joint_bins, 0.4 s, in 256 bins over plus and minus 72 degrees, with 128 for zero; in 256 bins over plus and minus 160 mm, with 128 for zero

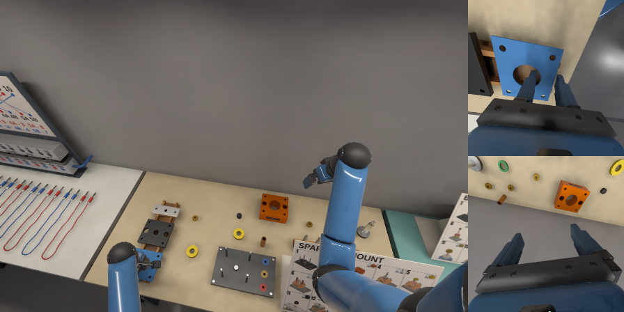R joints 21 16 115 7 -112 -24, 525 -361 1131, 33 0 -95, -11 99 -4, 94. L joints 17 -8 94 -5 -82 56, 371 326 854, 3 10 -99, -95 30 0, 39. Torso joints 841. Base. Camera 109 -9 1765, 67 -7 -74, -11 -99 0

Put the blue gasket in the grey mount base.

128 128 128 128 128 128 255 128 128 128 128 128 128 0 128 128 128 128
